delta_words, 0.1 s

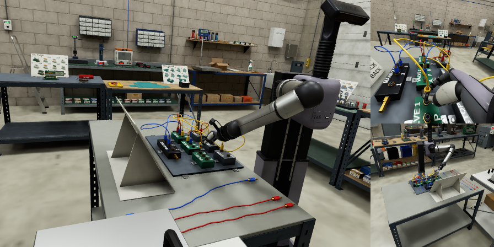R 111 411 1080, -67 73 10, 13 -2 99, 1, tips 13 31 105, 13 52 106, 5 38 53, -8 36 47. Base. Camera 503, 2 29 96, 100 -8 0

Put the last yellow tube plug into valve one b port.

R down 10 tipaway 0 close 1t502515495i503484494m500500501r500500500 B500500500
